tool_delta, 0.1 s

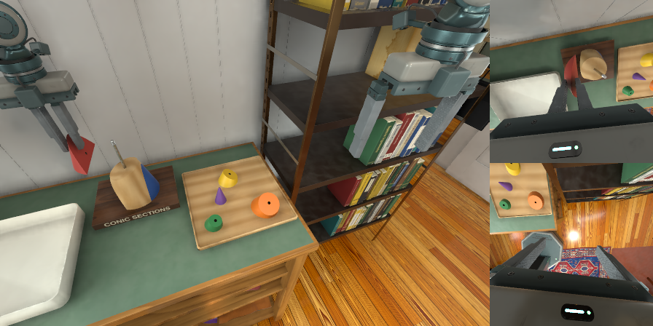R 281 268 343, 1 100 0, 99 -1 14, 128. L -421 340 440, 0 100 0, 95 0 32, 20. Base. Camera 578, 0 67 74, 100 0 0

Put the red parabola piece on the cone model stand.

R500500500500500500500 L501491569501500499495 B500500500
